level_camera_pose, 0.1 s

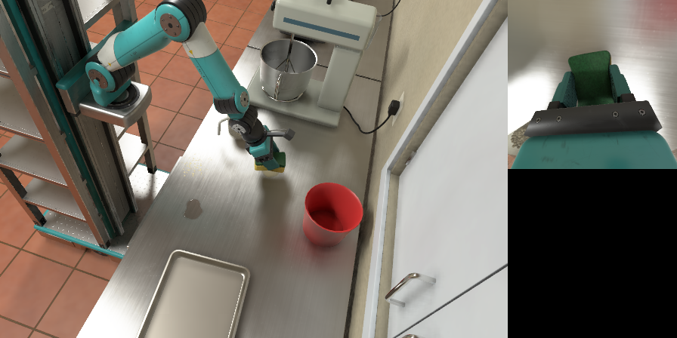R 140 879 739, 55 84 -2, -4 0 -100, 53. Camera 942, 7 78 62, 100 -9 0
R535720435555584498496500400053

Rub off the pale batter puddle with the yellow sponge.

R537721436555584498496500400051
